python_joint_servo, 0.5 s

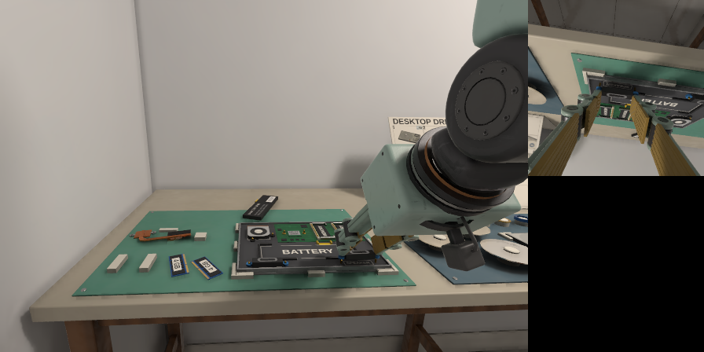R joints 13 49 132 77 -45 1, 574 -365 56, 0 -71 -70, 100 0 0, 53. Torso joints 149. Base. Camera 781 57 288, -7 -97 -25, -100 6 1
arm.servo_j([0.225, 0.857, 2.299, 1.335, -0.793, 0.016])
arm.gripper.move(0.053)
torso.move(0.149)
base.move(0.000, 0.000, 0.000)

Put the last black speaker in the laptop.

arm.servo_j([0.224, 0.880, 2.295, 1.318, -0.801, 0.042])
arm.gripper.move(0.044)
